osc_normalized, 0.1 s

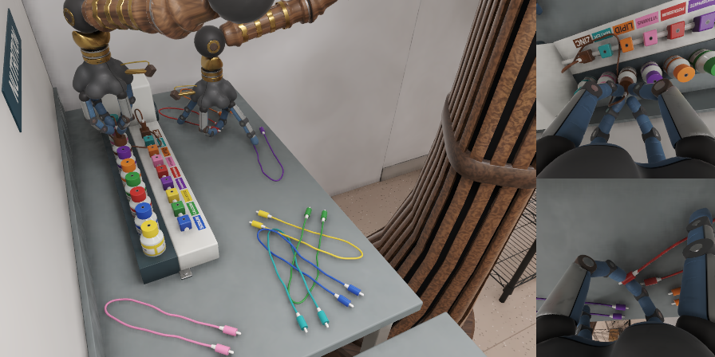R 631 -14 878, 1 0 -100, -19 -98 0, 6, tips 0 -12 161, 130 0 170, 0 13 161, -132 0 169. L 808 218 1013, 4 -5 -100, -93 35 -5, 15, tips 0 20 178, 17 -1 177, 0 -15 177, -16 0 177. Base. Camera 219 988 1562, 19 -75 -63, -97 -24 1

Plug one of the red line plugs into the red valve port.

[0.005, 0.001, 0.096, 0.001, -0.073, 0.162, 1.00, 0.000, 0.000, 0.000, 0.000, 0.000, 0.000, 0.000, 0.000, 0.000, 0.016, 0.000, 0.012, -0.017, -0.001, 0.060, -0.008, 0.000, 0.001, 0.66, 0.000, 0.000, 0.000, 0.000, 0.000, 0.000, 0.000, 0.000, 0.000, 0.000, 0.000, 0.000, 0.000, 0.000, 0.000]
